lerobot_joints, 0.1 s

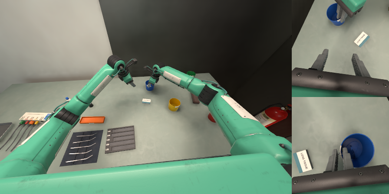R joints 69 19 -74 59 -103 67 146, 782 -87 936, 20 32 -93, 93 -35 8, 13. L joints 57 19 -47 93 -129 90 -22, 688 46 1063, 35 -31 -89, -92 -31 -25, 60. Torso joints 726. Base. Camera 136 -7 1515, 66 -5 -75, -8 -100 0
{"right_j1.pos": 69.4, "right_j2.pos": 19.0, "right_j3.pos": -73.9, "right_j4.pos": 58.9, "right_j5.pos": -103.3, "right_j6.pos": 67.0, "right_j7.pos": 145.6, "right_grip.pos": 12, "left_j1.pos": 56.8, "left_j2.pos": 19.1, "left_j3.pos": -47.1, "left_j4.pos": 93.1, "left_j5.pos": -129.3, "left_j6.pos": 90.4, "left_j7.pos": -22.5, "left_grip.pos": 55, "t1.pos": 726.4, "forward.pos": 0.0, "left.pos": 0.0, "turn_left.pos": 0.0}

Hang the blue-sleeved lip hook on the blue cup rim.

{"right_j1.pos": 69.4, "right_j2.pos": 19.1, "right_j3.pos": -73.9, "right_j4.pos": 58.9, "right_j5.pos": -103.2, "right_j6.pos": 67.0, "right_j7.pos": 145.7, "right_grip.pos": 25, "left_j1.pos": 56.8, "left_j2.pos": 19.1, "left_j3.pos": -47.1, "left_j4.pos": 93.1, "left_j5.pos": -129.3, "left_j6.pos": 90.4, "left_j7.pos": -22.5, "left_grip.pos": 55, "t1.pos": 726.4, "forward.pos": 0.1, "left.pos": 0.1, "turn_left.pos": 0.0}
